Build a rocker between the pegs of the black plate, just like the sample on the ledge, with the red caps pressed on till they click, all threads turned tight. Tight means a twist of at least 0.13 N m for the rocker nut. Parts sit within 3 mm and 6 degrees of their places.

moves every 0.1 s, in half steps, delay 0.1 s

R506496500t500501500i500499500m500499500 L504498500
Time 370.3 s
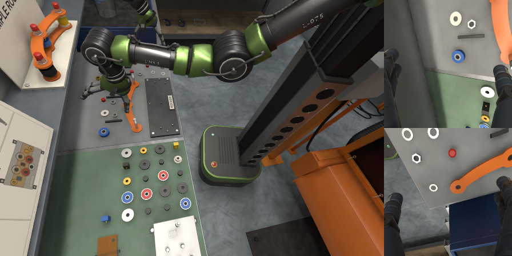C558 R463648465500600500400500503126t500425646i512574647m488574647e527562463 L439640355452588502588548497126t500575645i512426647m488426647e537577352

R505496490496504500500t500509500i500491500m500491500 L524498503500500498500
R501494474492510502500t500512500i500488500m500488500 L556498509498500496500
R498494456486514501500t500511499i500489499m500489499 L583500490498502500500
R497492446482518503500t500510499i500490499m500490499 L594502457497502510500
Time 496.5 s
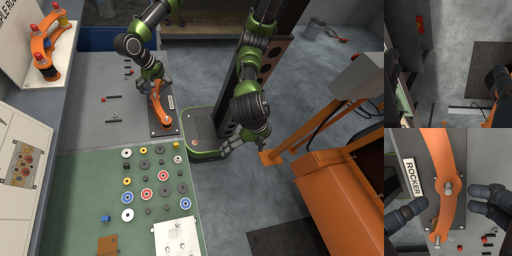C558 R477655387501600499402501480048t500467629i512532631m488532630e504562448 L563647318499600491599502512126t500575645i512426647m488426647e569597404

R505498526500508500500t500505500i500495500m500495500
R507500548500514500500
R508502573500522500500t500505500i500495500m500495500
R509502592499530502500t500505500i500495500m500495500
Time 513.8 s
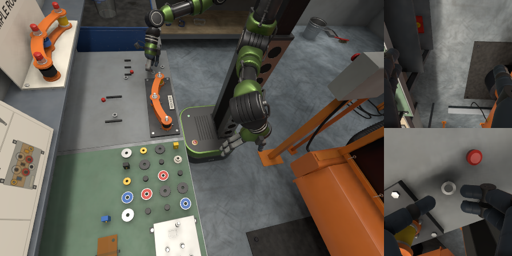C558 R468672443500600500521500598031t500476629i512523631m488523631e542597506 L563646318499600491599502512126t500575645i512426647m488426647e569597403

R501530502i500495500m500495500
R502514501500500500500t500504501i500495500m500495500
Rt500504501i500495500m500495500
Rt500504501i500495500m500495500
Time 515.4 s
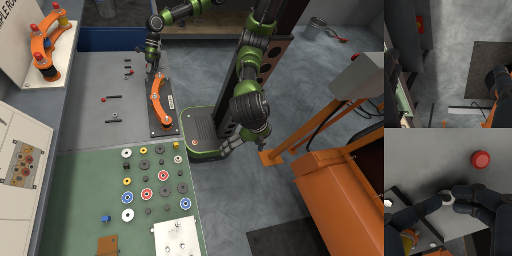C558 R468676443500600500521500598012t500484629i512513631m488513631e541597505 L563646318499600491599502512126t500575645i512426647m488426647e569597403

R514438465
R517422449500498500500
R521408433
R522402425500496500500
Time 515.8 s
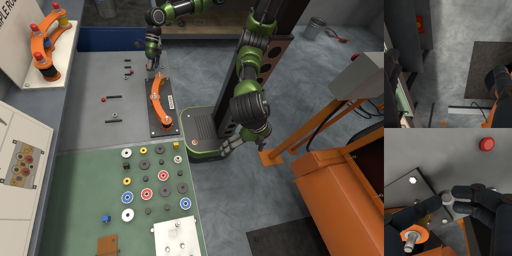C558 R470667437500600500520500598012t500484629i512513631m488513631e542597505 L563646318499600491599502512126t500575645i512426647m488426647e569597403

R527410414
R530422405498496499500
R533442393
R535460385498496499500
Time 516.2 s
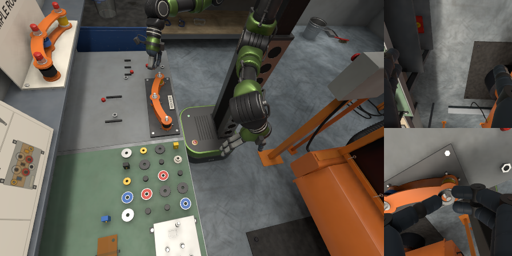C558 R474651422500600500518500598012t500484629i512513631m488513631e538596500 L563646318499600491599502512126t500575645i512426647m488426647e569597403

R537480380
R538496378498496499500
R539510378
R539520380498496499500
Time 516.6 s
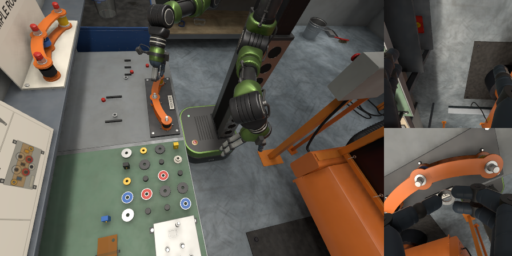C558 R480646400500600500516500599012t500484629i512513631m488513631e532594488 L563646318499600491599502512126t500575645i512426647m488426647e569597403

R536526381
R536530383498498501500
R536532383498498501500
R535530387496496501500
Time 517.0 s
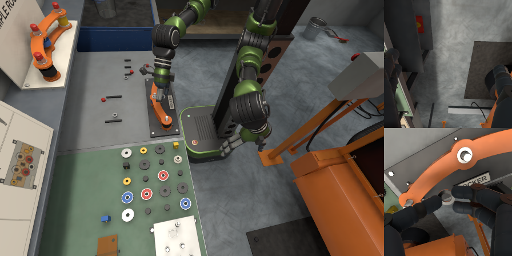C558 R487652375500600500514500599012t500484629i512513631m488513631e528588472 L563646318499600491599502512126t500575645i512426647m488426647e569597404

R530524403
R524520426
R514512458
hold
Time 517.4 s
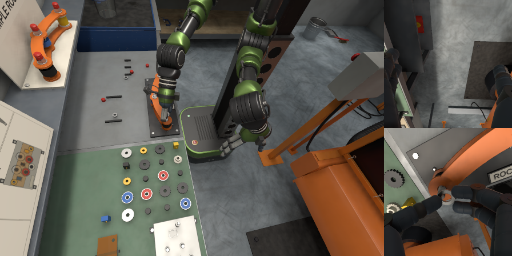C558 R492656357500600499513501599012t500484629i512513631m488513631e525577455 L563647317499600491599502512126t500575645i512426647m488426647e569597404

hold
hold
hold
hold
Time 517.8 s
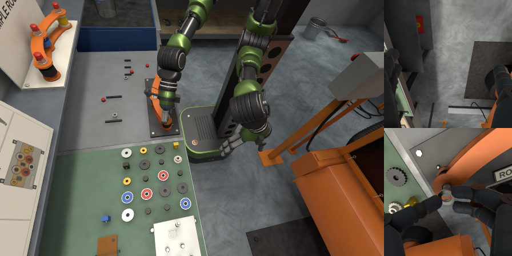C558 R493657356500600498513502599012t500484629i512513631m488513631e525576452 L563646318499600491599502512126t500575645i512426647m488426647e569597404

hold
R500498500
hold
hold
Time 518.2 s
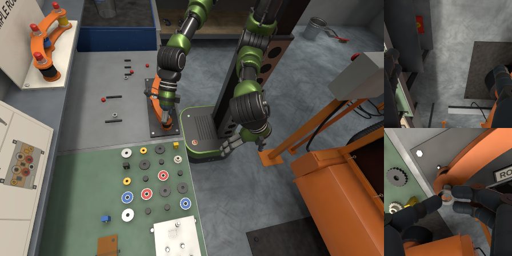C558 R493657356500600498513502599012t500484629i512513631m488513631e525576452 L563647318499600491599502512126t500575645i512426647m488426647e569597404

R501498502
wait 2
R501500504
R501502504
R500506506
R501508504
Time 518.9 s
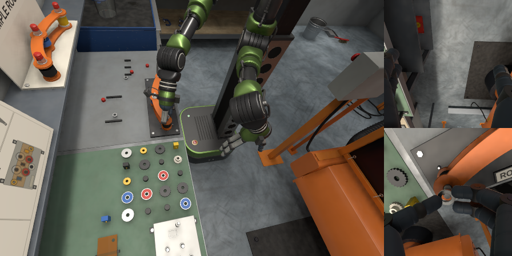C558 R492657356500600498513502599012t500484629i512513631m488513631e525575452 L563647318499600491599502512126t500575645i512426647m488426647e569597404

R501510504
R501510502
R501518502
R501524502t500504498i500498499m500498499
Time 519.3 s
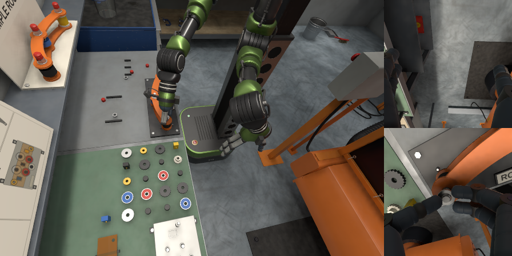C558 R492659356500600498513502599012t500484629i512513631m488513631e524575451 L563646318499600491599502512126t500575645i512426647m488426647e569597404

R501520502t500501500i500499500m500499500
Rt500499500i500501500m500501500
R503502503t500498500i500502500m500502500
Rt500496500i500504500m500504500
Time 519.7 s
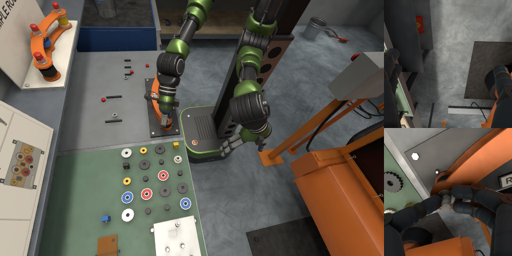C558 R492663356500600498513502599012t500484629i512513631m488513631e523573449 L563647318499600491599502512126t500575645i512426647m488426647e569597404

Rt500495500i500505500m500505500
Rt500495500i500506500m500506500
Rt500498501
hold
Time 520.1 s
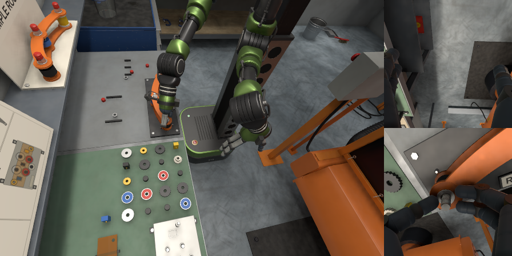C558 R492663356500600498513502599020t500480629i512517631m488517631e524573449 L563646318499600491599502512126t500575645i512426647m488426647e569597404

hold
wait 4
R503498505t500500499
hold
hold
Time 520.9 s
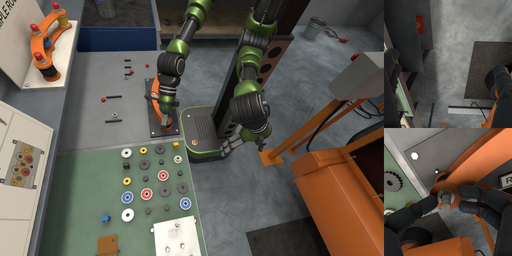C558 R492663357500600498513502599025t500479629i512520631m488520631e524573449 L563647318499600491599502512126t500575645i512426647m488426647e569597404

hold
R501472511500498500500t500498501i500502500m500502500
R501446525500496500500
R503444563500492500500
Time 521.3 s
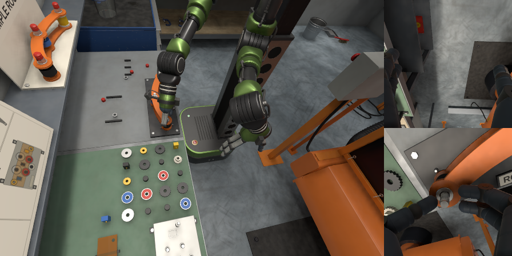C558 R493660357500600498512502599026t500478629i512521631m488521631e524574451 L563647317499600491599502512126t500575645i512426647m488426647e569597404

R504462601502488501500
R505478626502484501500
R503482632502484501500
R501486632501482498500
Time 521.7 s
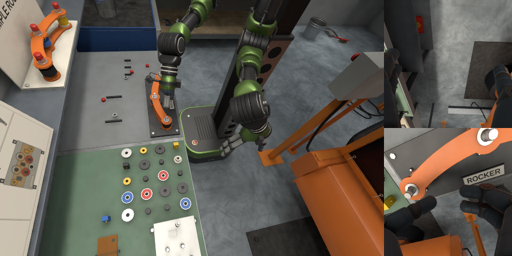C558 R493654372500600499506502600028t500477630i512522631m488522631e529587469 L563646318499600491599502512126t500575645i512426647m488426647e569597404

R500490629502482499500
R496496630502482499500
R494502629502482501500
R489512630502482501500
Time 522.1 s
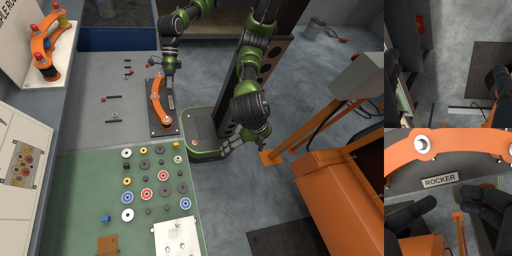C558 R493652395500600499495501600028t500477630i512522631m488522631e535594488 L563646318499600491599502512126t500575645i512426647m488426647e569597403

R484518629502484501500
R478526625502484499500
R475532622502484499500
R474538619502482501500
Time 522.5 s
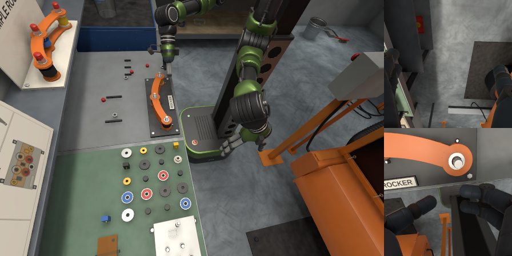C558 R489655421500600499483501599028t500477630i512522631m488522631e542597503 L563646318499600491599502512126t500575645i512426647m488426647e569597403

R472542619502482501500
R470542616500484500500
R470542612500484500500
R475536595502486501500
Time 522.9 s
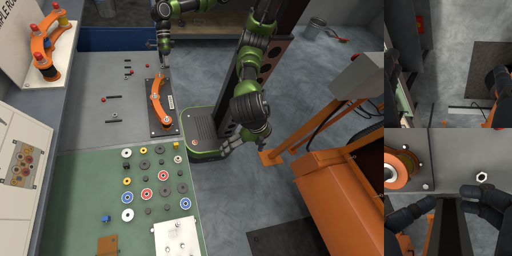C558 R483663442500600499473501596028t500477630i512522631m488522631e548597509 L563646318499600491599502512126t500575645i512426647m488426647e569597403

R482530576502490501500
R489516545502494501500
hold
hold
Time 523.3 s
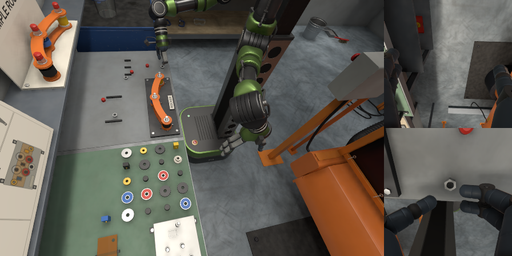C558 R480668454500600499467501594028t500477630i512522631m488522631e550597510 L563646318499600491599502512126t500575645i512426647m488426647e569597403

R501500502
hold
R501502502
R502516501
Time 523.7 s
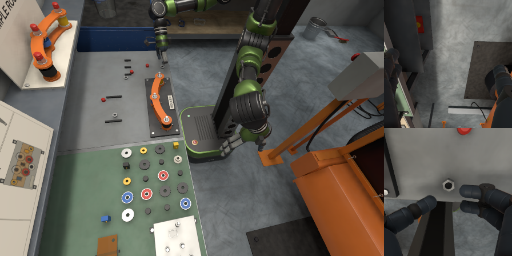C558 R480668455500600500467500594028t500477630i512522631m488522631e550597510 L563646318499600491599502512126t500575645i512426647m488426647e569597403

R502534501
R502544501
R501544502
R501536502
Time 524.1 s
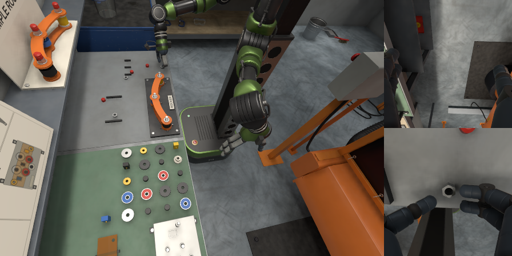C558 R480674454500600500467500594028t500477630i512522631m488522631e549597509 L563646318499600491599502512126t500575645i512426647m488426647e569597403

R501530502t500505500i500495500m500495500
R501518502
R502510501t500505500i500494500m500494500
R501504502t500505500i500494500m500494500
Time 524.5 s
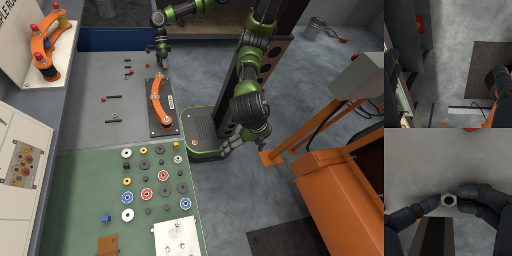C558 R480679454500600500467500594022t500480630i512519631m488519631e547597509 L563646318499600491599502512126t500575645i512426647m488426647e569597403

Rt500505500i500494499m500494499
R501504504502502501500t500505500i500494499m500494499
Rt500501500i500499500m500499500
Rt500502499i500499499m500499499
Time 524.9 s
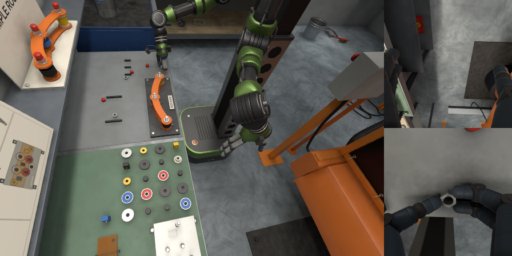C558 R480679454500600500467500594012t500484630i512513631m488513631e547597509 L563647318499600491599502512126t500575645i512426647m488426647e569597403

R501502504t500504497i500498498m500498498
R501490502t500504498
R500478500
R500468492i500497499m500497499
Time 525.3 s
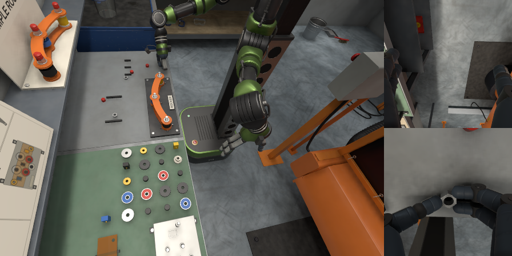C558 R480679454500600501468500595012t500484628i512513630m488513630e547597509 L563646318499600491599502512126t500575645i512426647m488426647e569597403

R501464482
R503454461502500501500
R502442442
R501430423502500501500
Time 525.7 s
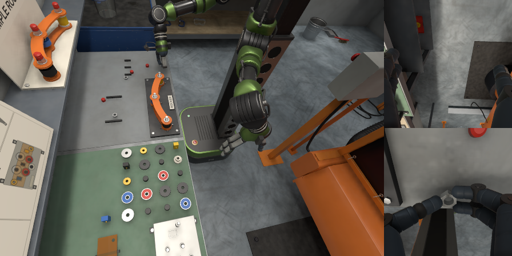C558 R480672451500600501468499595012t500484628i512513631m488513631e547597509 L563646318499600491599502512126t500575645i512426647m488426647e569597403

R501426411502502501500
R501432402502502501500
R502444399502502501500
R501468409502502501500
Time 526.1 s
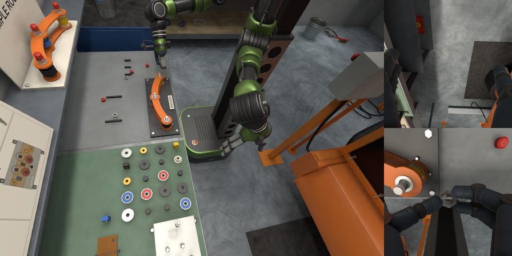C558 R480659433499600503468497595012t500484628i512513631m488513631e542597505 L563646318499600491599502512126t500575645i512426647m488426647e569597403

R502490428
R502502457
hold
hold
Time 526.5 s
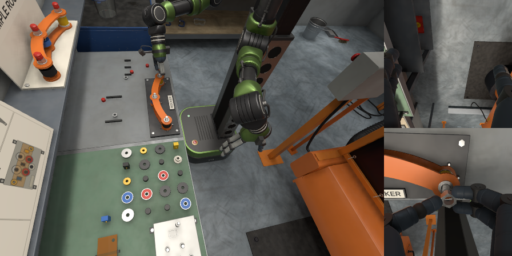C558 R480656421499600504469496595011t500484628i512513631m488513631e536596497 L563647317499600491599502512126t500575645i512426647m488426647e569597403

hold
R501502504
R501504504499500502500
R501508504
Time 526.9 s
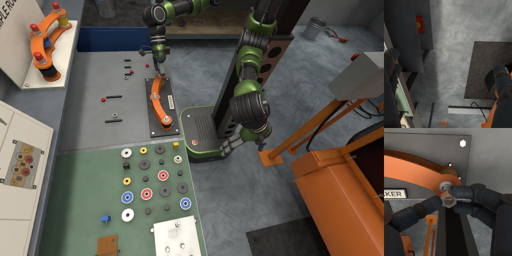C558 R480657421499600504469496595011t500484628i512513631m488513631e535596497 L563646318499600491599502512126t500575645i512426647m488426647e569597403

R503510503
R503510503
R503510503
R501512502
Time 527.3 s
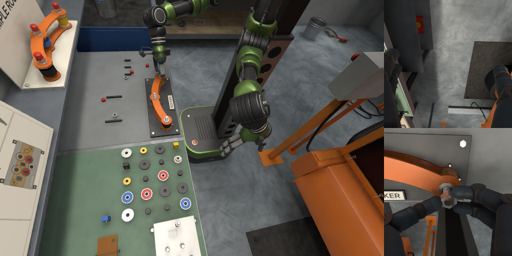C558 R480658421498600504469496595011t500485628i512513630m488513631e536596497 L563646318499600491599502512126t500575645i512426647m488426647e569597403

R501514502
R501514502
R503512503
hold
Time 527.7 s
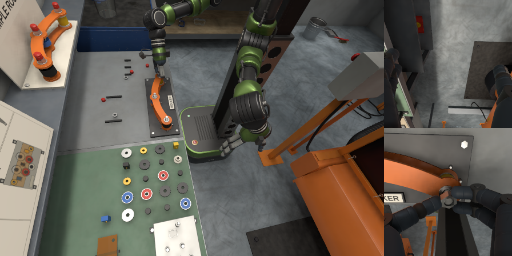C558 R479660421498600504469496595011t500485628i512512630m488512630e535596497 L563647317499600491599502512126t500575645i512426647m488426647e569597403

hold
hold
R503500505500504500500t500504499i500497499m500498499
R503500505502514501500t500506497i500496498m500497498
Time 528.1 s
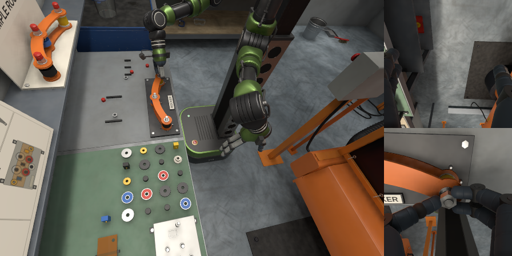C558 R480661421498600504469496595011t500484629i512512630m488512630e535596497 L563646318499600491599502512126t500575645i512426647m488426647e569597403

R501500504502552501500
R501500504502590501500t500507497i500496498m500496498
R501500504500614500500
R501498504498616501500t500505498i500497499m500497499
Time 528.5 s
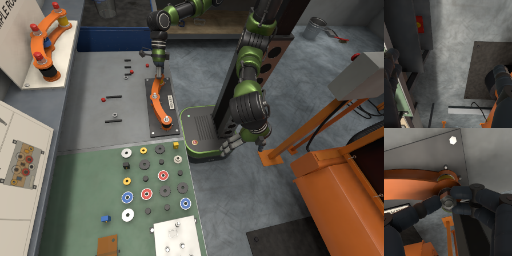C558 R479661421500600506496494600010t500485629i512511630m488511630e537596499 L563647317499600491599502512126t500575645i512426647m488426647e569597403

R501498504498578501500t500502499i500499499m500499499
R501498502498528501500t500499500i500501500m500501500
R503500505499466502500t500498500i500502500m500502500
R503500505500418500500t500497500i500503500m500503500
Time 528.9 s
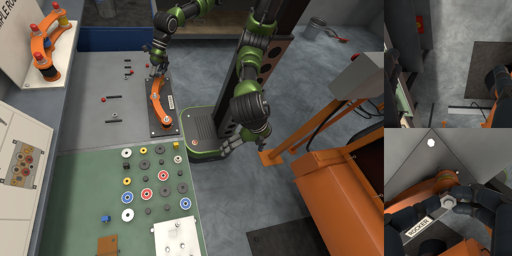C558 R480661421502600505543495590012t500483629i512512630m488512630e540597501 L563646318499600491599502512126t500575645i512426647m488426647e569597403

R503500503500388500500t500497500i500504500m500504500
R502498501498374499500t500498499
R502498501498370499500t500499499
R502496501498370499500
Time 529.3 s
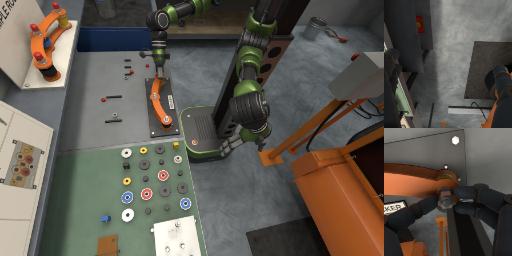C558 R480662421499600506487494599020t500479629i512516630m488516630e537596498 L563646318499600491599502512126t500575645i512426647m488426647e569597403

R502496501498370499500t500501500i500503500m500502500
R502498501499370498500i500501501m500501501
R501498502501370498500i500499500m500499500
R501498502501374498500i500499500m500499500
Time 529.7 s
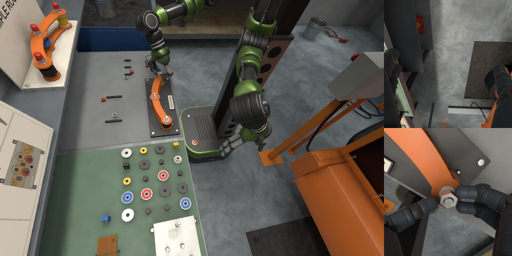C558 R480662421495600502413495549021t500480629i512518631m488517631e529594491 L563646318499600491599502512126t500575645i512426647m488426647e569597403

R501496502501412498500t500504501i500495500m500495500
R501496502501464498500m500496500
R501498502502530501500t500504500i500501500
R501500502502582501500t500500499i500499499m500500499
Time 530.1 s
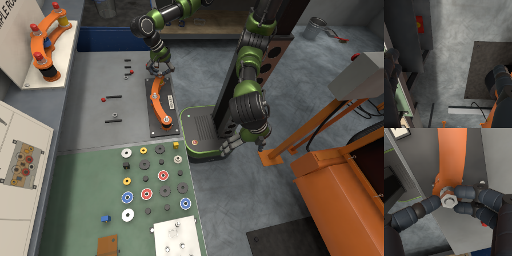C558 R480661421495600499400495506014t500483630i512515631m488513631e524591484 L563647317499600491599502512126t500575645i512426647m488426647e569597403

R501500502502616501500t500502498i500497498m500499499
R500498500500628500500t500505497i500494498m500497498
R500498500498630501500t500506497i500495498m500496499
R500498500498630501500t500507496
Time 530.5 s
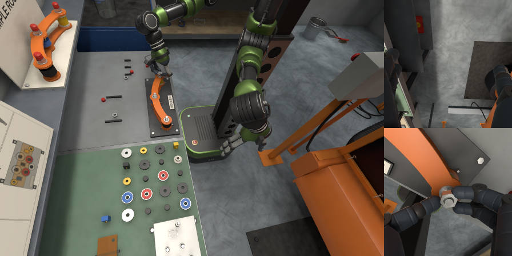C558 R480661421497600504427494569013t500483629i512514630m488512629e529594490 L563646318499600491599502512126t500575645i512426647m488426647e569597404

R498498501499630502500t500507497i500496498m500497499
R497498503499630502500
R497498503499626504500
R496498505499622504500t500506497
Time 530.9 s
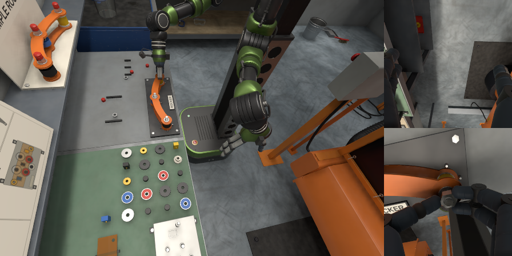C558 R480661421501600506500494600012t500483629i512513630m488511630e537596498 L563647317499600491599502512126t500575645i512426647m488426647e569597403

R496498505497590503500t500503498i500498499m500499499
R498498506497542503500t500500499i500501500m500501500
R500498506499482502500t500498500i500502500m500502500
R500500506501428502500t500497500i500503500m500503500
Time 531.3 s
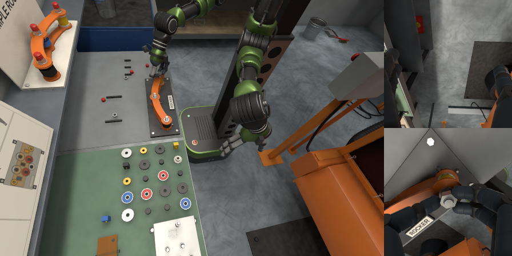C558 R480661421503600504546495589013t500483629i512513630m488512630e540597501 L563647317499600491599502512126t500575645i512426647m488426647e569597403

R501500504502392501500t500497500i500504500m500503500
R501500502500376500500
R502498499498370499500
R504498501496370499500t500501500i500502500m500503500
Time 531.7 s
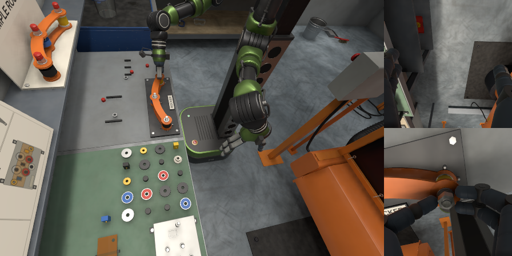C558 R480662421499600506493494600020t500479629i512517630m488515630e537596498 L563646318499600491599502512126t500575645i512426647m488426647e569597403

R504498501499370498500m500503500
R501498502499370498500
R501496502501368498500i500499500m500499500
R501496502501370498500t500502499i500498500m500497500
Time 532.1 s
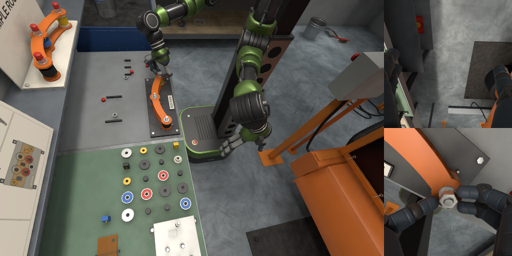C558 R480662421495600502416495555022t500480629i512519630m488518630e530594491 L563646318499600491599502512126t500575645i512426647m488426647e569597403

R503496503501398498500t500504500i500496500m500496500
R503498503502446499500t500504501i500496501m500496501
R501498502502510501500t500504501i500496501
R501500502502568501500t500500499i500500499m500500499
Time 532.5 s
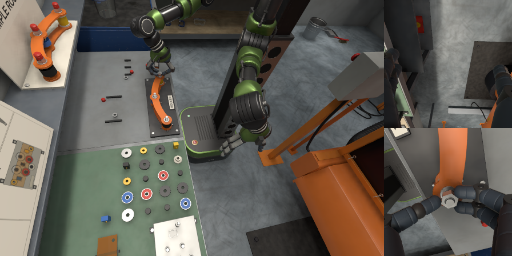C558 R480661421495600499400495504015t500483629i512515631m488515631e524591484 L563647317499600491599502512126t500575645i512426647m488426647e569597403

R501500502500608500500t500502498i500499498m500498498
R501500502500626500500t500504497i500498498m500497498
R501498502500632500500i500497499m500497499
R499498502500632500500t500504498i500496499m500497499
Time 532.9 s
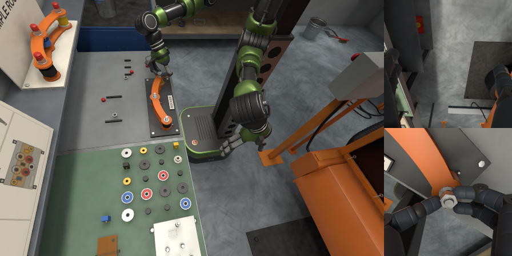C558 R480662421496600504423494563012t500484628i512515630m488513629e528594490 L563646318499600491599502512126t500575645i512426647m488426647e569597404

R499498502498630501500
R498498501498630501500t500506497i500495498m500498499
R497498503497628503500
R497498503499626504500
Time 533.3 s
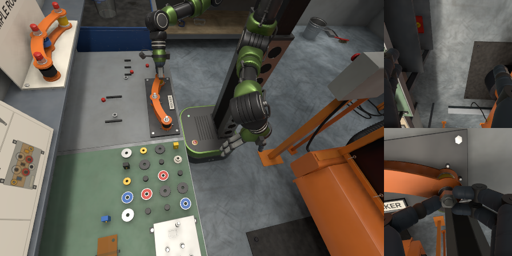C558 R480662421501600506493494600011t500484628i512514630m488511629e536596497 L563647317499600491599502512126t500575645i512426647m488426647e569597403

R497498503497604503500t500504499i500498499m500499500
Rt500501500i500499500m500500501
R498498506497518503500t500499500i500501500m500501500
R498500506499500502500t500497500i500503500m500503500
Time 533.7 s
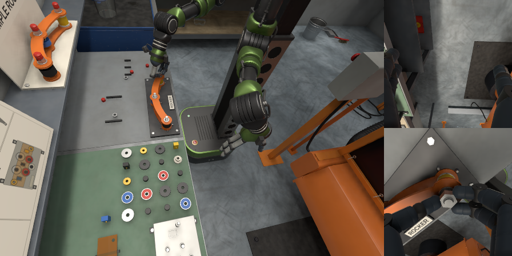C558 R480661421503600504546495589012t500484629i512514630m488511629e540597501 L563646318499600491599502512126t500575645i512426647m488426647e569597403

R499500504t500497499i500504499m500504499
Ri500503500m500503500
hold
Ri500501500m500502500
Rt500500501m500504501
